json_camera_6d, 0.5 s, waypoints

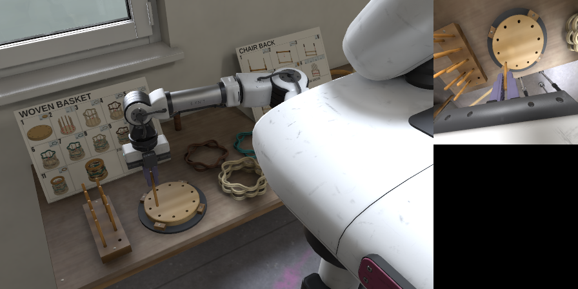R -173 96 988, 5 81 59, 92 -26 28, 7. Base. Camera 813, -5 -80 -59
{"arm": {"position": [-0.173, 0.096, 0.988], "rotation": [-0.384, -0.530, 0.756, 0.922, -0.262, 0.284], "gripper": 0.007}, "base": [0.000, 0.000, 0.000]}

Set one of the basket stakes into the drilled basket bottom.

{"arm": {"position": [-0.092, 0.050, 1.050], "rotation": [-0.383, -0.529, 0.757, 0.922, -0.265, 0.281], "gripper": 0.000}, "base": [0.000, 0.000, 0.000]}
